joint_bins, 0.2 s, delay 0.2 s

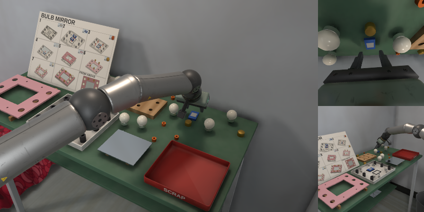R joints 22 71 7 34 13 44 -35, 852 -233 46, 57 7 -82, -11 99 0, 48. Torso joints 413. Base. Camera -29 -535 702, 72 37 -58, 48 -88 3

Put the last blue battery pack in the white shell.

128 130 128 128 128 127 127 111 128 128 128 128
